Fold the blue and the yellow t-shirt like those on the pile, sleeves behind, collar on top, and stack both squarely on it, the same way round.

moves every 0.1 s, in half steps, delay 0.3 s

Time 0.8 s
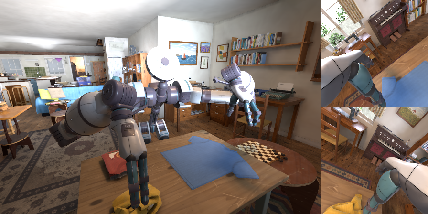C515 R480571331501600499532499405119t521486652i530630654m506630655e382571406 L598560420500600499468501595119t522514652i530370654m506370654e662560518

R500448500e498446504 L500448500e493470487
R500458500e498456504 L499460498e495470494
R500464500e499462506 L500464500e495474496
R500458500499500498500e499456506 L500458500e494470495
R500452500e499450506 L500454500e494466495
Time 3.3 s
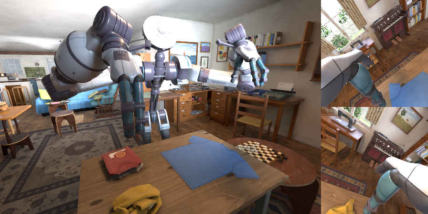C515 R480527331501600500532499405119t521486652i530630654m506630655e381519412 L598515420499600499468501595119t522514652i530370654m506370654e654527514

B460500500
B449500500
B441500500
B438500500
B438500499
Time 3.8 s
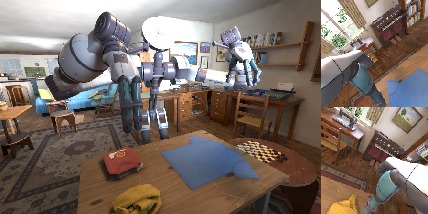C515 R476528341500600500532500405119t521486652i530630654m506630655e378519421 L595516431499600500468500595119t522514652i530370654m506370654e651527523

B440500499
B446500500
B455500500
B467500500
B480500500
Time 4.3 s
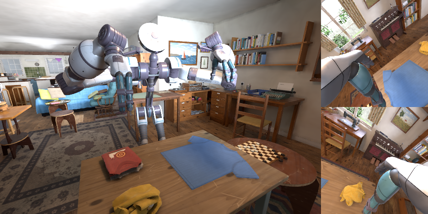C515 R464527376501600499532499405119t521486652i530630654m506630655e366519458 L583515466499600499468501595119t522514652i530370654m506370654e639527559

hold
hold
hold
hold
hold
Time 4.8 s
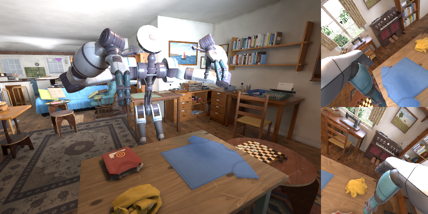C515 R461526385501600499532499405119t521486652i530630654m506630655e363519467 L580515475499600499468501595119t522514652i530370654m506370654e636527568

hold
hold
hold
hold
hold
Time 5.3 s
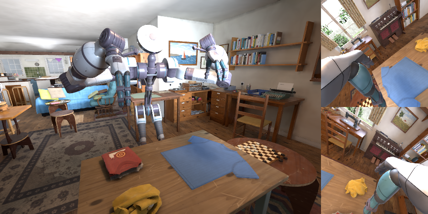C515 R461526385501600499532499405119t521486652i530630654m506630655e363518467 L580514475499600499468501595119t522514652i530370654m506370654e636527568

hold
R502500503500500497500
R510504503501500494500
R517510507504500492500
R527514510508500487500e498504501
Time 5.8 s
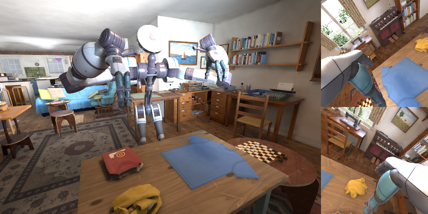C515 R462527385501600500532499405119t521486652i530630654m506630655e363519467 L580515475499600499468501595119t522514652i530370654m506370654e636527568

R535516514509500481500e495504504
R541516519510502476500e494508505
R549518526513502471500e495516506
R557518531518504467500e495516506
R563516536522504462500e495516506
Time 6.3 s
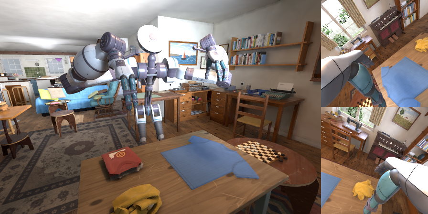C515 R470530389515599506532501405119t521486652i530630654m506630655e362520467 L580515474499600499468501595119t522514652i530370654m506370654e636527568

R567518541527506458500e489516508
R569512544532508455500e491522509
R568504547536510451500e490522510
R568498549541512448500e487520512
R565492549549516445500e488524514
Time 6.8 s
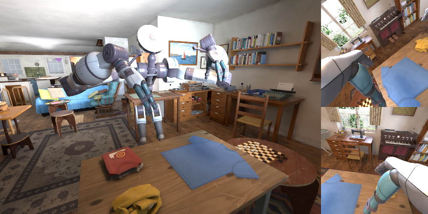C515 R488534400548584525529511405119t521486652i530630654m506630655e361525469 L580515474499600499468501595119t522514652i530370654m506370654e636527568

R561486547556518444500e488528514
R555478542562520443500e488528514
R546476533569522442500e487530517
R535470521575524440500e486528518
R521472509581526441500e486528518
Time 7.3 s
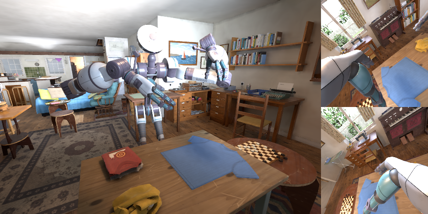C515 R507529413583534543528541413119t521486652i530630654m506630655e359531472 L580515474499600499468501595119t522514652i530370654m506370654e636528568

R509480496588526444500e484532519
R499482481592528443500e487528519
R495490469598528444500e492526516
R497488465597526447500e499520508
R504488468594522449500e509514499
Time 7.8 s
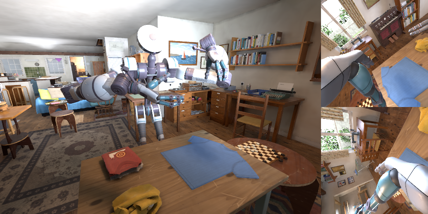C515 R512519413590460519544576452119t521486652i530630654m506630655e355538476 L580515474499600499468501595119t522514652i530370654m506370654e636527568

R508490470591518449500e513508493
R508502470592516450500e516506491
R503518470594516452500e516506491
R502532476594516452500e516504491
R500544480593516455500
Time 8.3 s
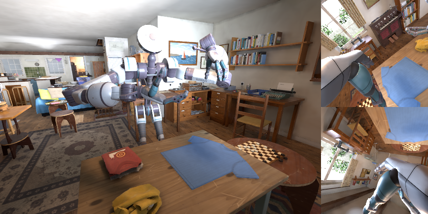C515 R512515401560436452576565509119t521486652i530630654m506630655e357542476 L580515474499600499468501595119t522514652i530370654m506370654e636527568

R502560489594518456500e516504491
R500570497593520457500e516504491
R502578506588520458500e516504491
R501584514585522461500e516502491 L500500500
R500588524585524463500e516502491
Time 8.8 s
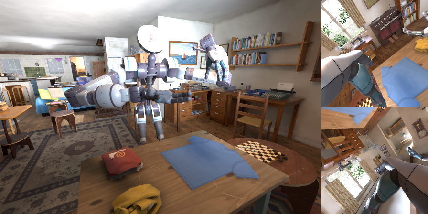C515 R511531395529482406596507528119t521486652i530630654m506630655e362543474 L580515474499600499468501595119t522514652i530370654m506370654e636527568

R500588534581526466500e516502491
R498588541576528469500e516502491
R496586550574530473500e514502492
R496580555570532477500e514502492
R495574558565532480500e516500491
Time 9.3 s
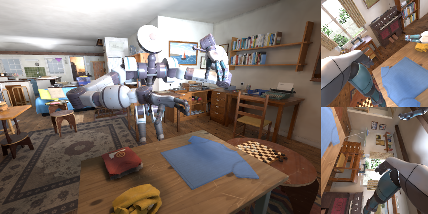C515 R510554401513542410594466498119t521486652i530630654m506630655e365544472 L580515474499600499468501595119t522514652i530370654m506370654e636527568

R495568561560532484500e516500491
R495556561555532487500e516498491
R496546560547530490500e517496490
R495540558541528492500e516496491
R494534554538528495500e515496489
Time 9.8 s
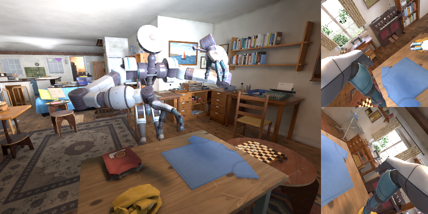C515 R508578420505588452577466446119t521486652i530630654m506630654e369545470 L580515474499600499468501595119t522514652i530370654m506370654e636527568

R496526550534526495500e517496490
R494524546529524499500e516498491
R493520542524522500500e511496492
R494516536522520499500e510496493
R494512529517516500500e510496493
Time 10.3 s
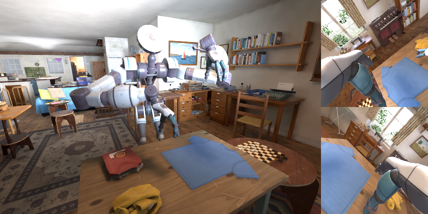C515 R506588435502598482559485421119t521486652i530630654m506630654e373544468 L580515474499600499468501595119t522514652i530370654m506370654e636527568

R493510525514512502500e509498496
R494510522511510502500e508498497
R497506517508508501500e506498498
R498506511506504501500e506500498
R500500503503502500500
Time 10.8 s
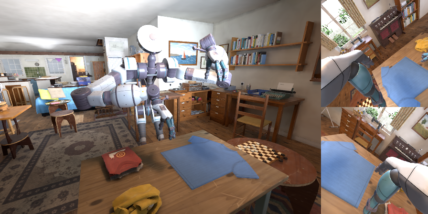C515 R505591443500600497548497412119t521486652i530630654m506630654e375544467 L580515474499600499468501595119t522514652i530370654m506370654e636528568

R500500500
hold
hold
R500502500 L498504501
R500508500t500501500 L495528506t500499500i500501500e511490529
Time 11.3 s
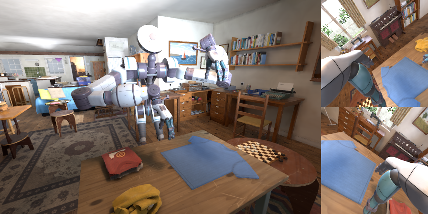C515 R504592445500600500545500410119t521486652i530630654m506630654e376544466 L580515474499600499468501595119t522514652i530370654m506370654e636527568

R500514500t500507502i500496501m500497500 L491554511500498500500t500493502i500505501m500503500e516490545
R498518501t500501500i500499500m500499500 L490564517t500499500i500501500m500501500e510506545
R500518500t500502501i500497501m500496500 L489566518500498500500t500498501i500502501m500504500e504520536
R500516500t500503500i500495500m500495500 L487566517500498500500t500497500i500504500m500505500e503522535
R500518500t500506501i500493501 L486568515500496500500t500494501i500507501e503522532
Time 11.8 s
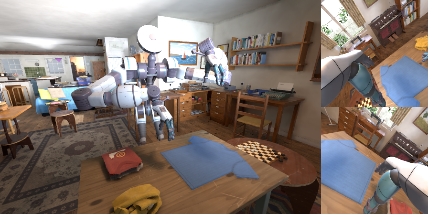C515 R504594445500600500545500411117t522490653i530627654m506629654e376545467 L578524476500600499467501594117t522510653i530374654m506372654e638527575

R499518498t500506500m500495500 L489566515t500494500i500504500m500505500
R500518500t500505500i500496500m500495500 L489566515501498502500t500495500i500504500m500505500
R500518500t500504500m500495500 L489564515501498502500t499496500m500505500
R500518500t500504500i500497500m500495500 L489564515500498500500t500496500i500504500m500505500
R500518500t500504500i500497500m500495500 L486566515500498500500t500496500i500503500m500505500
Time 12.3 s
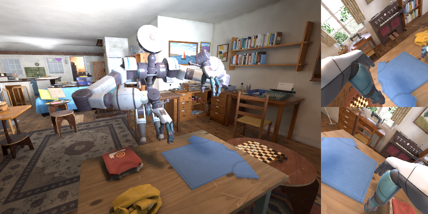C515 R504599445500600500545500411104t522497653i530620655m506622654e375547468 L575542480500600499465501594104t522503653i530380655m506378654e639533584

R500518500t500505500i500497500m500495500 L486566515500498500500t500496500i500503500m500505500
R500518500t500504500i500497500m500495500 L489566515500498500500t500496500i500503500m500505500
R500518500t500504500i500497500m500495500 L489566515500496500500t500496500i500503500m500505500
R501518502t500504500i500497500m500495500 L489564515t500496500i500503500m500505500
R498518501t500504500i500497500m500495500 L488564514500498500500t500496500i500503500m500505500e498514521
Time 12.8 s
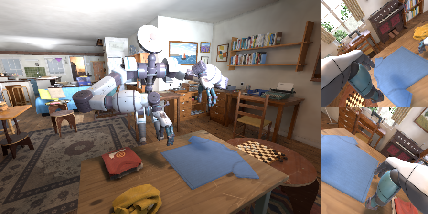C515 R504603445500600500545500411092t522502653i530615655m506615654e375549468 L572558484500600500463500593093t522498653i530385655m506385654e638537589

R500518500t500504500i500497500m500495500 L486566515500498500500t500496500i500503500m500505500e498514521
R499518498t500504500i500496500m500495500 L487566517t500496500i500505500m500505500e497518520
R500518500t500504500m500496500e500502500 L489566515500498500500t500496500i500503500m500504500e496522518
R500518500t499504500i500496500m500495500 L489564515500496500500t500496500i500504500m500504500e495522516
R502516499t500504500i500497500m500496500 L488562514t500496500i500504500m500504500
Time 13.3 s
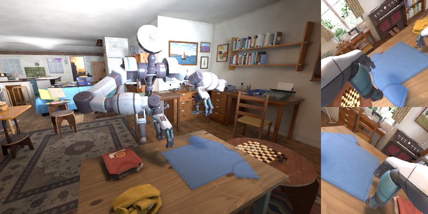C515 R504608445500600500545500411081t522508653i530611655m506607654e375551469 L569575488500600500461500592081t522492653i530389655m506393654e637542595

R498520501t500504500i500496500m500495500 L486566515500498500500t500496500i500505500m500505500
R498518501t500504500i500493500m500496500 L487566517500498500500t500496500m500504500
R500518500t500504500i500495500m500495500 L487566517500498500500t500496500i500504500m500505500
R500518500t500504500i500496500m500496500 L489564515500498500500t500496500i500504500m500504500
R500518500t500504500i500495500m500495500 L489564515500498500500t500496500i500506500m500505500
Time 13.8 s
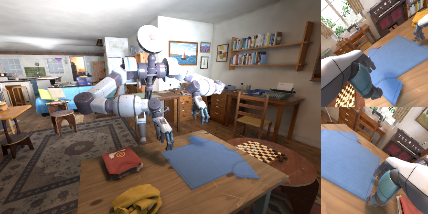C515 R504613445500600500545500410067t522514653i529604655m506600654e375553470 L565595492500600500458500591067t522486653i529397655m506400654e635550600

R500518500t500504500 L489566515500496500500t500496500m500504500e491522511
R500518500t500504500i500495500m500496500 L488566514t500496500i500505500m500505500
R500518500t500504500i500494500m500496500 L488564514500498500500t500496500i500506500
R500516500t500504500i500494500 L488562514500498500500t500496500i500506500
R500510500t500504500 L493538510t500496500
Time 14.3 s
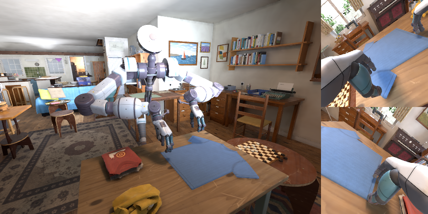C515 R504618445500600500545500410055t522520653i529597655m506593654e376556471 L562612496500600500456500590055t522481653i529403655m506407654e632557603

Rt500502500i500497500 Lt500498500i500503500m500501500
Rt500510498i500492498m500496499 Lt500491499i500507499m500504500
Rt500502500i501500500m499500500 L500500500t500499500i501500500m500501500
R500502500 L500502500t500499500
R503512500i500504501 L502512499i500497500
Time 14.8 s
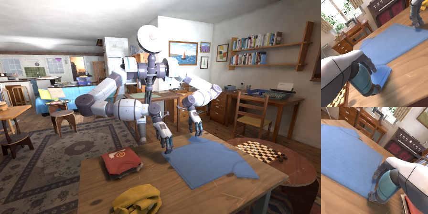C515 R504621445500600500545500410043t522525653i529589655m506590654e376557472 L560621498500600500455500589044t522475653i529411655m506410654e630560605

R503522500m500501500 L503524500
R503530500e506508501 L501530502
R503528500 L503528500
R503520500 L503520500
R501512502 L500512500
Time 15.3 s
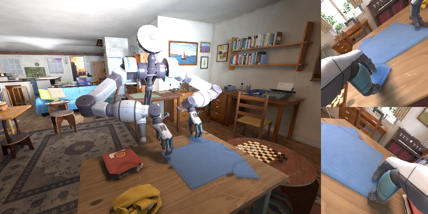C515 R505625445500600500545500410043t521526653i530590655m505590654e376558472 L561625498500600500455500590043t522474653i530410654m506410654e630562606

R500508500 L498508501
R500508500 L500506500
R500508500 L500506500
Lm499499500
Li501500500
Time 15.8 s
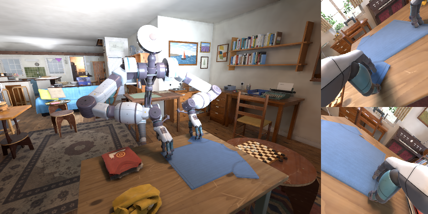C515 R505628445500600500545500410043t521526653i529590655m505590654e377560473 L561628499500600500455500589043t522474653i529410654m506410654e629563607

Ri501501500
Rm501500501
hold
Rt500499500
Li500500501
Lt500501500m500499501
Rm500501500 Li500499501
Rt500501500m499500500 Lt500499500i500501500
Rt500507499i500496499m500498499 L500506497t500493499i500505499m500502499
R500506497t501516497i500490498m500494499 L502506496t501483497i500511498m500505499
R502506496t502527493i499483496m500490497 Lt502474494i500517496m501509498
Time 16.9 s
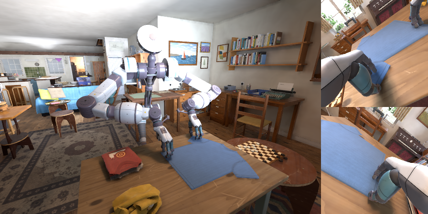C515 R505628445500600499544499410044t521526653i530590654m506590654e377560473 L561628499500600499455501589044t522474653i530410655m505410655e629563607

Rt503531490i499479495m500488497 L502504499t503469490i500521494m501511497
R500504497m500490498 L500502497t502479493m500510498
Rt501511497i500491498 L502500496t500492498i500507498m500506499e503494493
R500500497t500504500i500493499 Lt500499501i500504500m500502501
R500502497t500501501i500495500m500499501 L502500496t499502502i500503501
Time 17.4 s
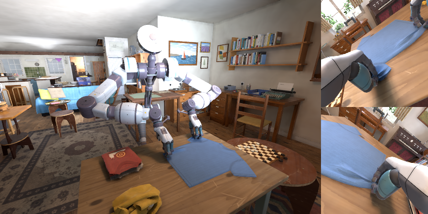C515 R505628445500600500545500411001t523554646i529573651m506577651e377560472 L561629498500600500455500589002t524447647i530428651m506422651e629563606

R502502496t499497502i500497500 Lt499505503i500501501
Rt500497502i500499500m500500502 L500502497t499505502m500500501
R500504497t499493503i500502501m500502502 L502502496t499507502i500497501m500499501
R500504497t499490504i501505502 Lt499509503i500495502m500499502
R502504496t499489504i501506503m500503502 L502502496t499509503i500494502
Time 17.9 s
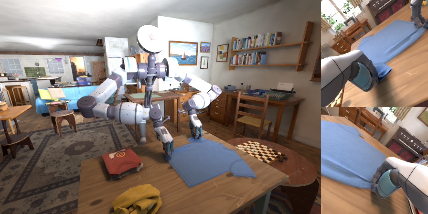C515 R506628444500600500545500410001t522551649i529571652m506574652e378560472 L562628497500600500455500589004t523451650i530429652m506424652e629562605

R502504496t499494502i500503502m500501501 Lt499504502i500497502m500500501
Rt500503500i500501501 L502504496t500498500i500499501
R499506496t501512497i500496499m500497499 Lt501487496i500506498m500503499
R499506496t502518494i500492497m500495498 L502504496t502477493i499512496m500506498
R501506494t503523491i500487495m500492497 L502504496t504470488i499517493m500509496
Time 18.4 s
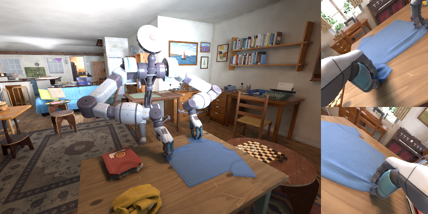C515 R506628443500600500545500411013t521542653i530574654m506576654e378560472 L562628496500600500455500589013t521459653i530426654m506424654e629562605

Rt503521491i499486494m500493497 Lt503475489i499516494m500508497
R500504497t503524489i499484493m500493497 L500502497t504475488i500518493m500506498
Rt503525489i499483493m500494498 L502502496t504474488m500504499
R502504496t503526488i500482493 Li500519492m500504499
Ri500481493m501494498 L502502496t504474488i499520492
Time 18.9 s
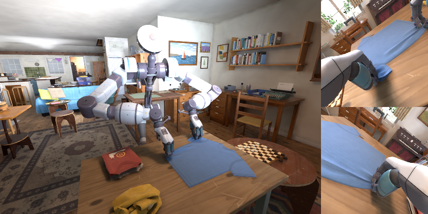C515 R506628442500600500545500411000t522552650i529571653m506570652e378560472 L562628496500600500455500589000t522448650i529429653m506433651e629563605

Rt504526488i500480492m501493497 Lt504474488m500504499
Rt504527488i499480492
Rm500493497 Lt504473487i498521491m501505498
hold
Rt504527487i498479491m500492497 L502504499
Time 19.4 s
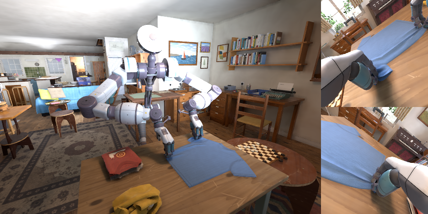C515 R507628442500600500545500410000t522553651i531570653m506569652e379560472 L563628495500600500455500589000t522447650i531430654m506434651e629563604

Lm500505498
Rt504528487
R499506498m501492497
hold
R499502498i499478491m501491496 L502494499
R500494497 L503472498
R500488497 L504454492
R502482499t505529486 L505448486
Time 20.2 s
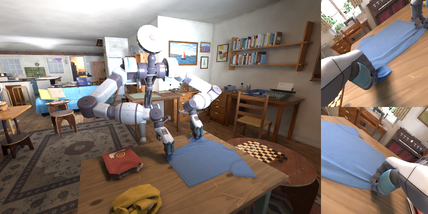C515 R507628442500600500545500411000t521554651i530571654m506568653e379560472 L563628495500600500455500590000t520447650i527429653m506433651e629563604

R502482499 L507450483
R502482496e503486493 L512452479e509480481
R503484493 L513458473
R504486492i501477490 L517460468
R504490495 L517466465
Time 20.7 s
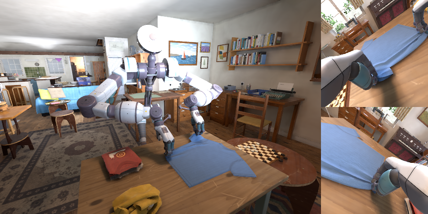C515 R507624441500600500545500410000t521553651i528571654m506568653e379558471 L564616492500600500455500589000t520447650i527429653m506433651e631558601

R503488493m500491496 L519468461
R504490492t504529486i494482492 L521474458
R506492491 L522480455
R506494491 L522484452
R505496489i496481491m501490496 L522490452e497498472
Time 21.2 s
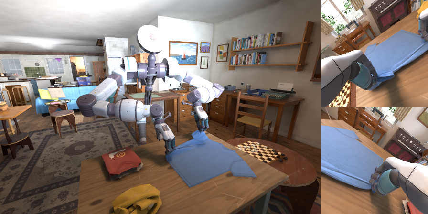C515 R508621440500600500545500410000t522554651i536566653m506568653e379556470 L568607484500600500455500589000t520447650i527429653m506433651e632557597

R503500490t506529486 L524496451e497498472
R504502492 L525502452
R504502495i501480491 L520506463
R502500496 L510504480
hold
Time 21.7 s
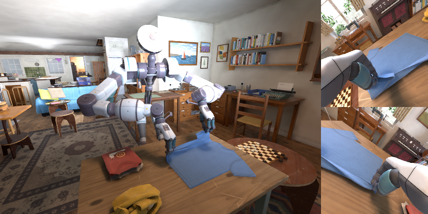C515 R509620437500600500545500410000t517554651i528567653m505569654e381556469 L575603470500600500455500589000t520447650i527429653m506433651e631557588

R500500500t507529486m501488494
hold
L500500500
hold
hold
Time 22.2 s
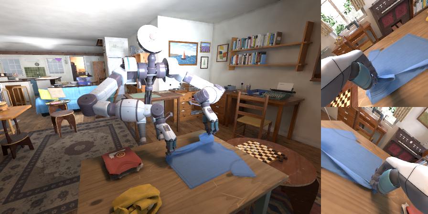C515 R509620436500600500545500411000t519559650i533563652m505569654e381556469 L577604466500600500455500589000t520447650i527429653m506433651e630558586

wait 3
R503500493505500504500 L506506488507500503500
R508502487513498508500 L512512476515498507500
R510502480517498510500 L515516469517498510500
R509504481519498509500 L514518472517498510500
R508502484517498507500 L516514474516498508500
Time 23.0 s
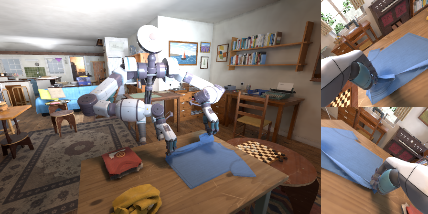C515 R510620436498600503545503411000t519559650i533563652m505569654e382555468 L578605465499600503455497589000t520447650i527429653m506433651e630558585

R508500484516500508500e528484484 L513512473515500507500
R507502485515500507500e528486484 L512518476515500507500
R507504485513500508500 L512520476514500505500
R506508488513500508500 L512524479512500506500
R508504487512500506500 L511520477512500506500
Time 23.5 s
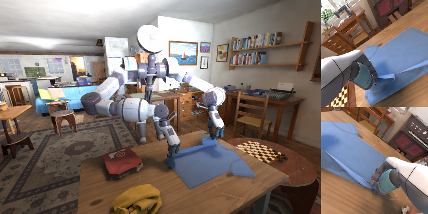C515 R512620432490598518545521413000t519559650i533563652m505568654e390552464 L581609458490598518455479587000t520447650i527429653m506433651e627559576

R505504486512500506500 L512520479512498506500
R506504488512500506500 L510520480511500505500
R506504491511500505500 L508522484511500505500e491500474
R503506490509500506500 L507524485511500505500
R503508490509500506500 L507522485509500506500
